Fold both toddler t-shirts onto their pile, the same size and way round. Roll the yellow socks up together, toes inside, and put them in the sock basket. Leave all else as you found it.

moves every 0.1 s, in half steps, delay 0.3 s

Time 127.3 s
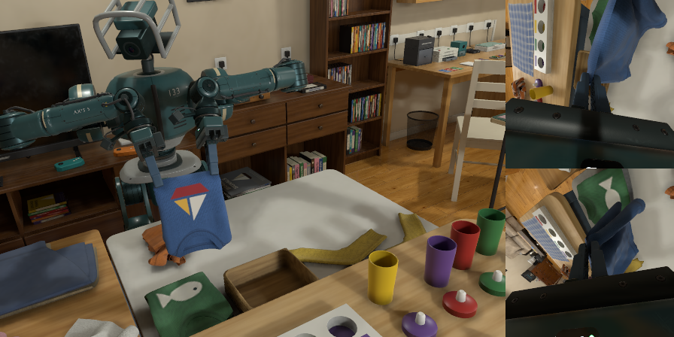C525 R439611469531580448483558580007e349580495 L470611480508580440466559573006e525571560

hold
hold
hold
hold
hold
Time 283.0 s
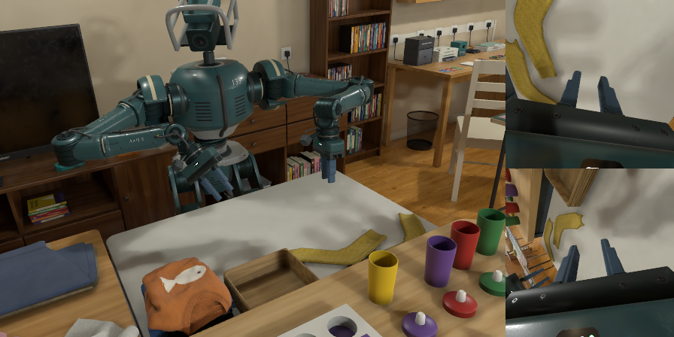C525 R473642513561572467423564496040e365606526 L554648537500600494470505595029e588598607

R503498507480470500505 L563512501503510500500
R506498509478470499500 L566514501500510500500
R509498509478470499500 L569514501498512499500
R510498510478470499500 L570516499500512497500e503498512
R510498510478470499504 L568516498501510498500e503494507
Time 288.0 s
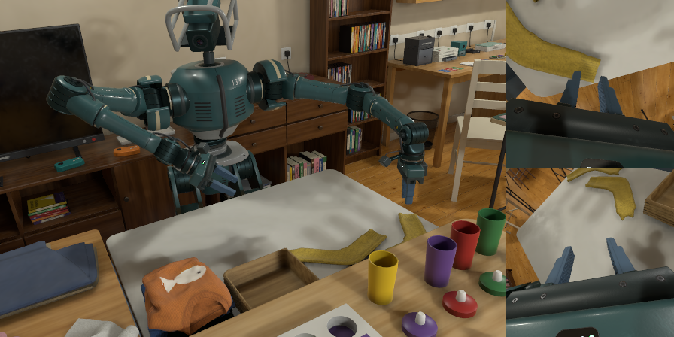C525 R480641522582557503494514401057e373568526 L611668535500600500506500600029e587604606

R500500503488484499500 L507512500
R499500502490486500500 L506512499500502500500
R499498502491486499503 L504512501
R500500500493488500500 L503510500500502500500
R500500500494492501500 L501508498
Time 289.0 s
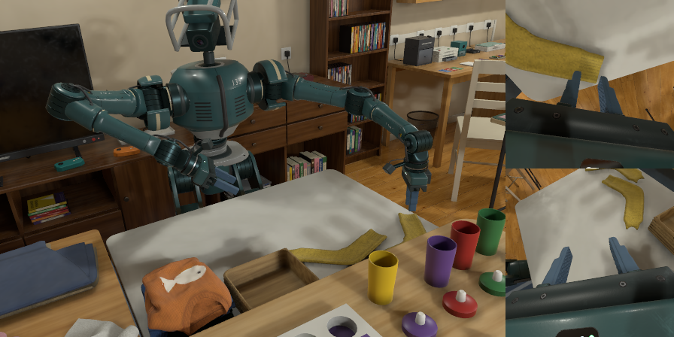C525 R480641523581558512515500401060e371572526 L613673535500600500509500600029e586606604

hold
L500510500
L500518500
L498526499
L498528499500500497500
L498528499
L500522500
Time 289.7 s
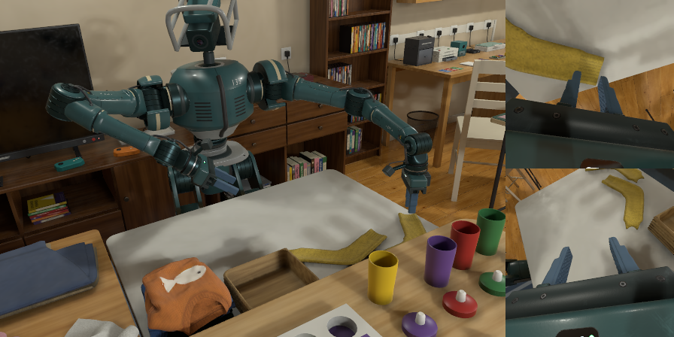C525 R480641523581558512514500401060e371572526 L613677535499600500509500600029e585608604

L501512498
L500504500
hold
hold
hold
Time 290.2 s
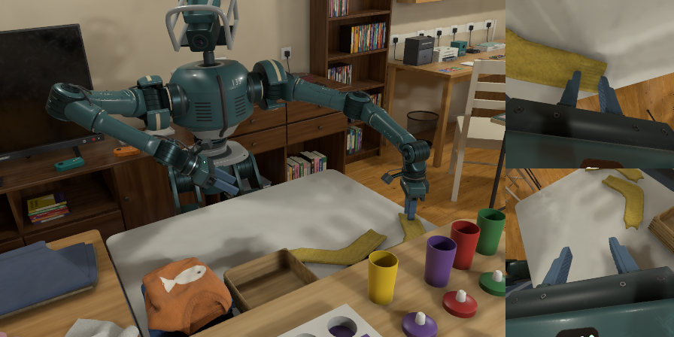C525 R480641523581558512514500401060e371572526 L613681535501600500509500600029e584610603

L500502500
L500506500
L500508500
L500508500
L500506500
L500506500
L500506500
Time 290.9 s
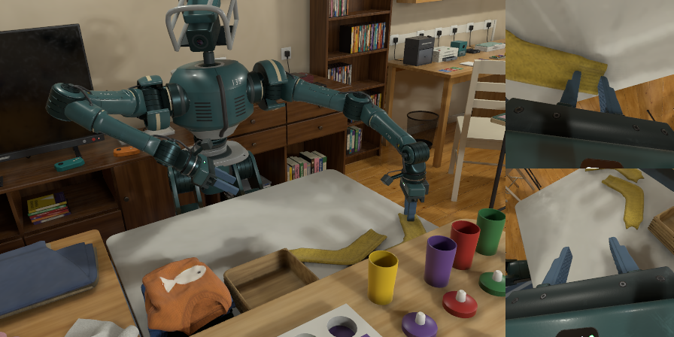C525 R480641523581558512514500401060e371572526 L613683535501600500509500600029e584610603

L500508500
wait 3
L500506500
hold
hold
L501506498500500500495
L501506496
L499508494500500500490
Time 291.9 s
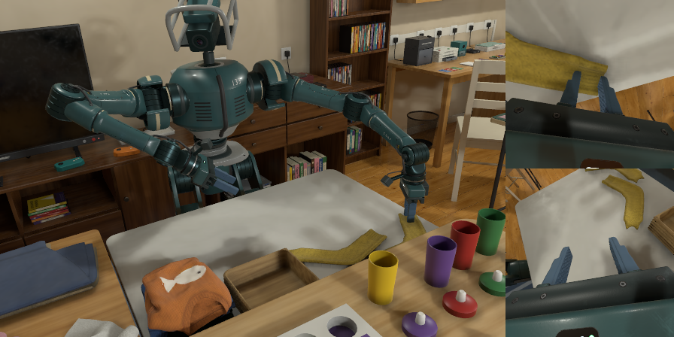C525 R480641523581558512514500401060e371572526 L613683535501600500509500600029e584611602

L499506492
L499506492500502500495
L499508492
L500506493500500500494
L499506492500500500494
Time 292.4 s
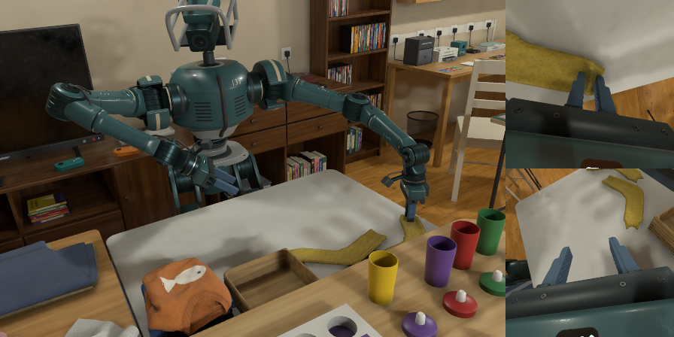C525 R480641523581558512514500401060e371572526 L612683533501600500509500600012e583611601

L499508492
hold
hold
L500506500
hold
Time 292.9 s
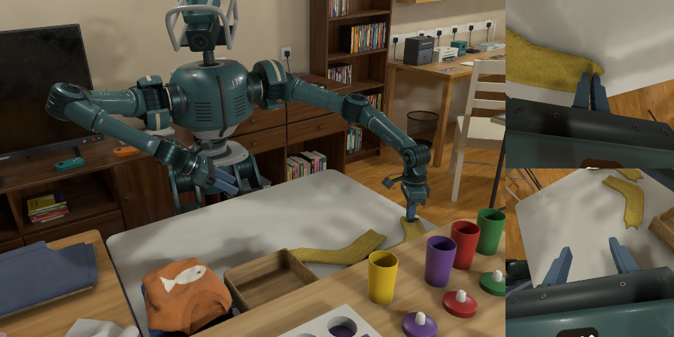C525 R480641523581557512514500401060e371572526 L612683532501600500509500600005e582611598

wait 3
L500494500497500500500
L498486499494502501500
L500478497493502503500
L500472497493502503500
L500468497492502501500
L501464496492502501500
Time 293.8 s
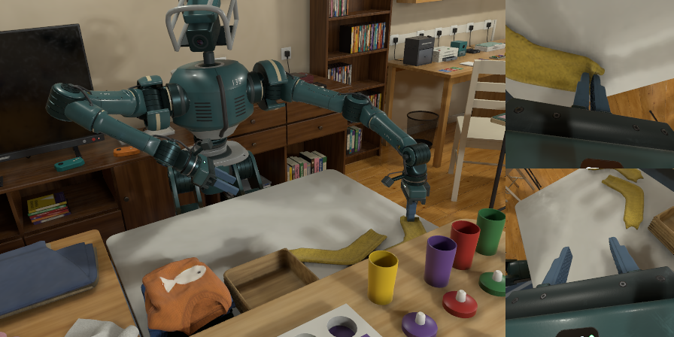C525 R480641523581558512514500401060e371572526 L612681531500600497510503599005e584610601

L500458493492502501500
L499454492490504503500
L500452493488506503500
L500448490485506504500
L498442486480508503500
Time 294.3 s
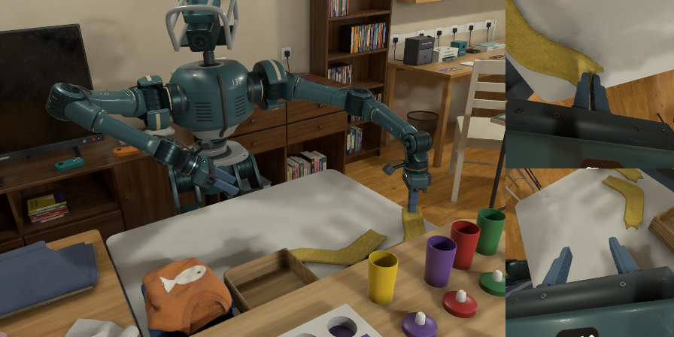C525 R480641523581558512514500401060e371572526 L612672530499599490512510599005e586606606

L497436480478510504500
L496430475478510504500
L493428473476512505500
L490426476476512505500
L488426479476512505500
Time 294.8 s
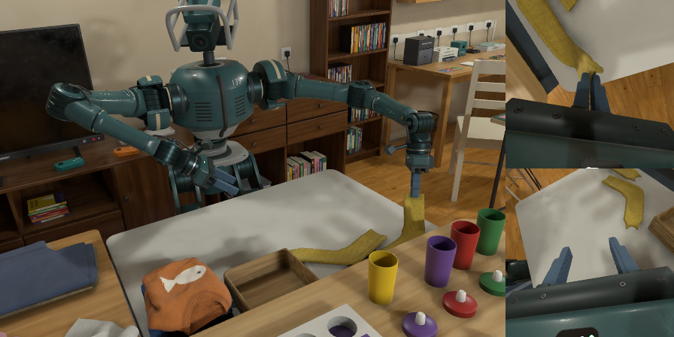C525 R480641523581558512514500401060e371572526 L611654526494596472519529594005e589602612

L485424479477512508500
L486420482477512508500
L483420483480514508500
L480422483480514508500
L473428483480516508500
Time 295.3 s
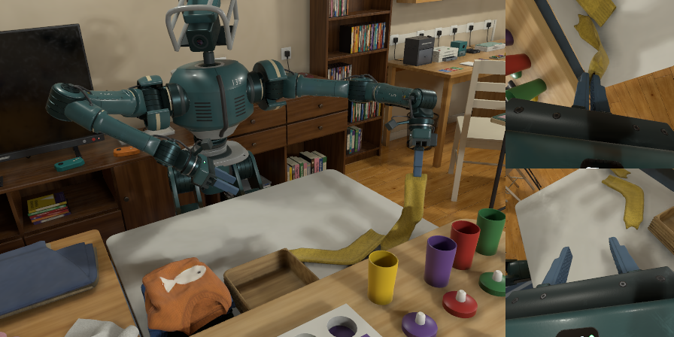C525 R480641523581558512514500401060e371572526 L608633520484587453527550582005e590598615

L467436484483518507500
L457440481485520507500
L445444480488522506500
L438454480490524507500
L434464479490524507500
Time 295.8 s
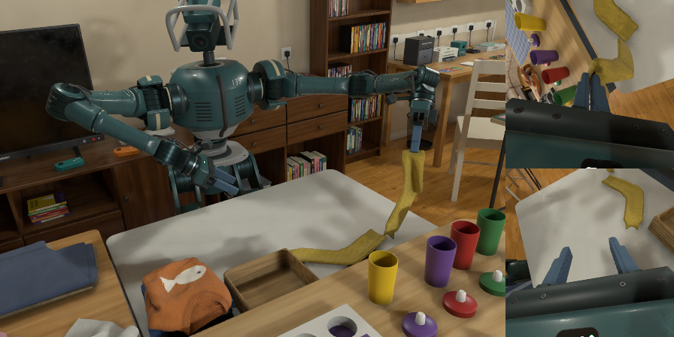C525 R480641523581558512514500401060e371572526 L602616516472577443534564569004e589595613

L430476477492522504500
Re500502500 L426486473495524504500e492494474
L420492471498524503500
L415494471498522503500
L414496469498522503500
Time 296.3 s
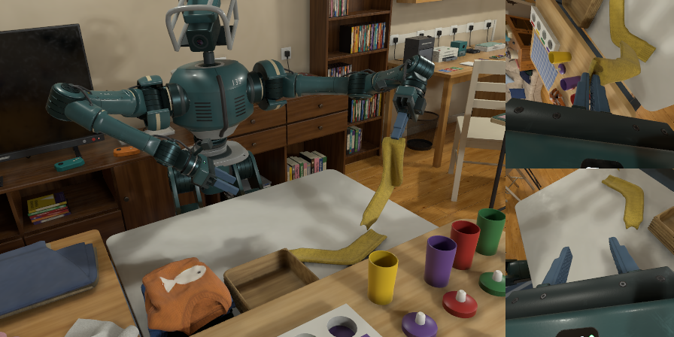C525 R480641523581558512514500401060e371572526 L584606510456570445544571555004e587594607

L415496471498520503500
L418498470498520503500
L424498472496520502500
L431500472496518502500
L437500474498514503500
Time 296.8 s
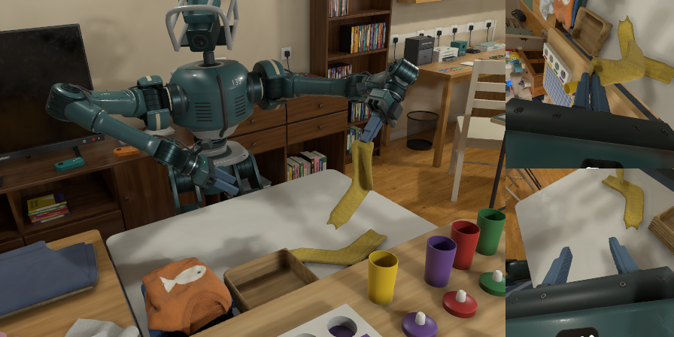C525 R480641523581558512514500401060e371573526 L561604502443568454552573544004e583594596

L442502475498510503500
L445504477498510503500
L451506479498510503500
L452506480498508503500
L456506483499508502500
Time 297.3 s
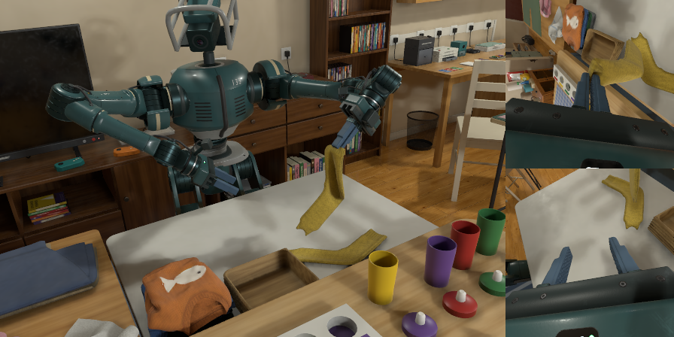C525 R480641523581558512514500401060e371573526 L542605495435565461556576534004e577595587

L459508482499508502500
L463508483499508502500
L467508484498506503500
L471508486498506503500
L474508488499506502500
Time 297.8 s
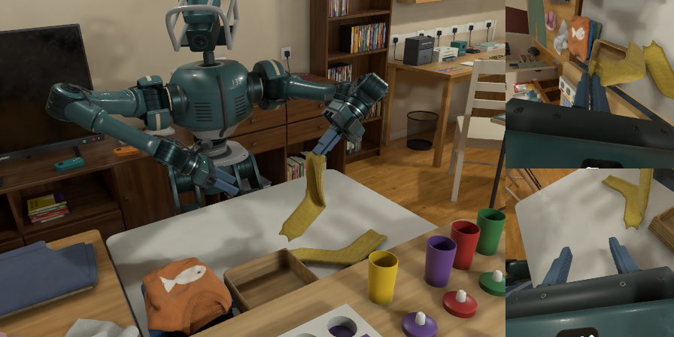C525 R480641523581558512514500401060e371573526 L530607490431563465556578528004e571596580

L477506491499506502500
L481504491
L489502495
L497502498
hold
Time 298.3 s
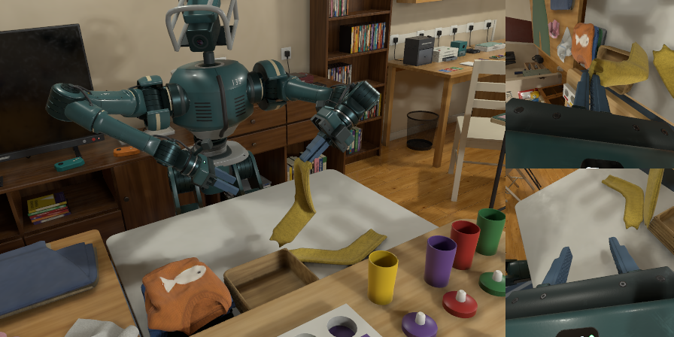C525 R480641523581558512514500401060e371573526 L523608487428561468556579524004e567597576

hold
L500500500500502500500
hold
L500498500
hold
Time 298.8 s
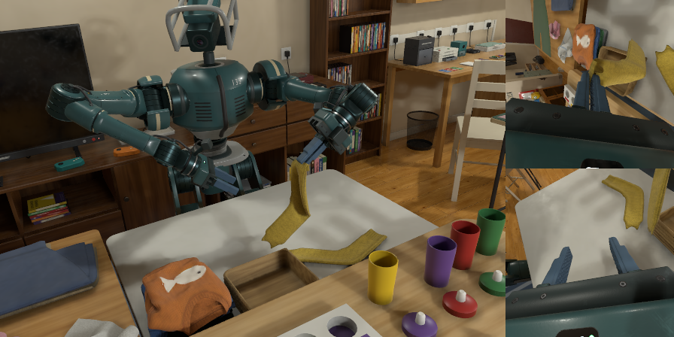C525 R480641523581558512514500401060e371573526 L523609486428561468556579524004e567597575

hold
hold
L505508504501500498500
L510516507502500497500
L516522509504500495500
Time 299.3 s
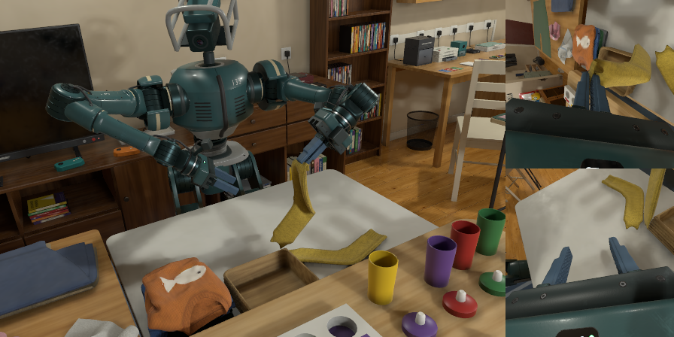C525 R480641523581558512514500401060e371573526 L523608486427561469556579524004e566597575

L517522510502502494500
L519524514502502494500
L521528518504502495500
L526530519505502494500
L528528520503502492500
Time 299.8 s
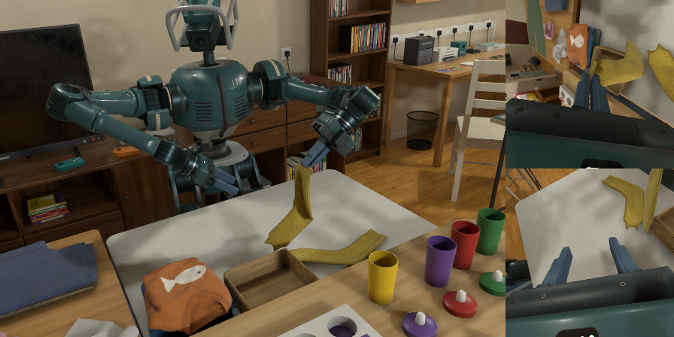C525 R480641523581558512514500401060e371573526 L527614489430565470560576525004e569599577

L526526522503502492500
L530528524504500491500
L532528531505500489500
L534526535505498489500e526496532
L536526536504498491500
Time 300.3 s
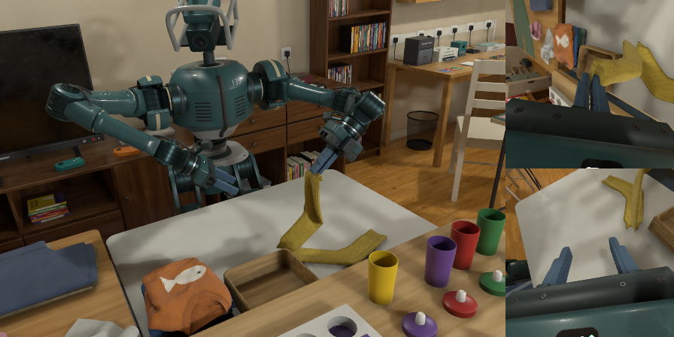C525 R480641523581558512514500401060e371573526 L534621495434571474565571527004e573601582

L537524534504500491500
L535528530505500489500
L534528525505498489500
L534528522505496489500
L532526521504496491500
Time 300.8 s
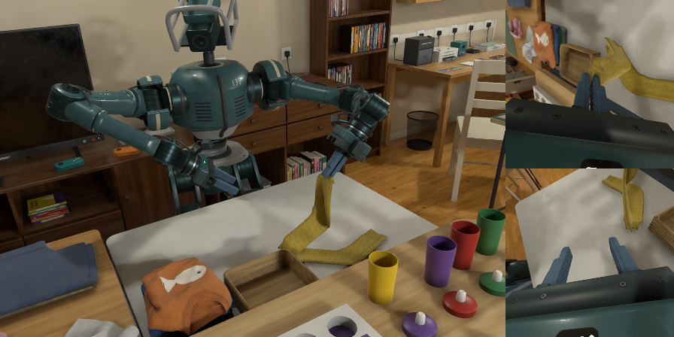C525 R480641523581558512514500401060e371573526 L543628503441577476571564530004e579601590

L529526518504496491500
L528526516504498491500
L525526513504498491500
L523524512503496492500
L521520512502496494500
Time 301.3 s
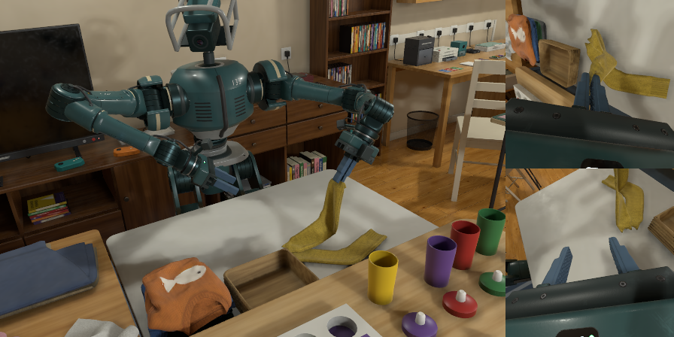C525 R480641523581558512514500401060e371573526 L551635508449583477575556535004e582602595

L516516509502498494500
L508510506
hold
hold
hold
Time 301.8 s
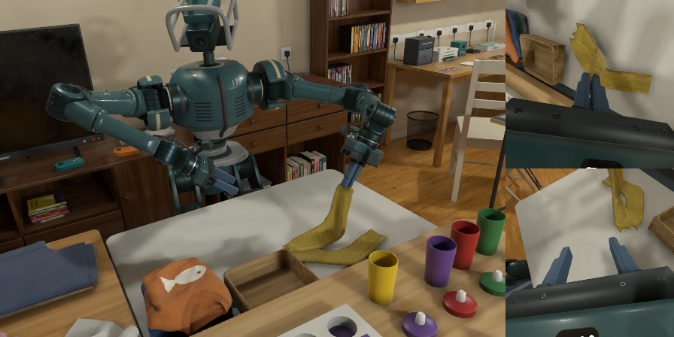C525 R480641523581558512514500401060e371573526 L557641511455587478578550538004e583603598

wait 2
L507500490501498498500
L513504482502496497500
L516508477502496497500
L519508477502494497500
L522510476502494494500
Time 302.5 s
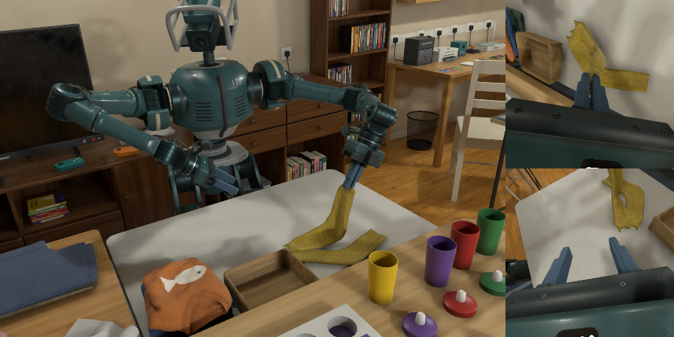C525 R480641523581558512514500401060e371573526 L558641510457587478578549540004e582603596

L522514476502494494500
L522516476502492494500
L525518476505490494500
L528524476506490492500
L528528476505490489500
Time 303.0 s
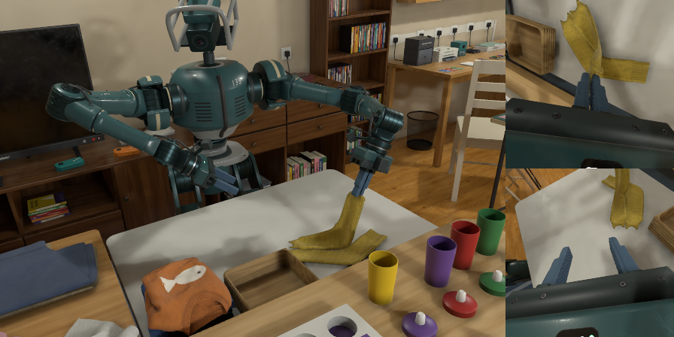C525 R480641523581558512514500401060e371573526 L564645503462590478578544545004e579602590

L529532481505488489500
L525534489507488490500
L522538501507488490500
L520540510508490489500
L521542515508490489500
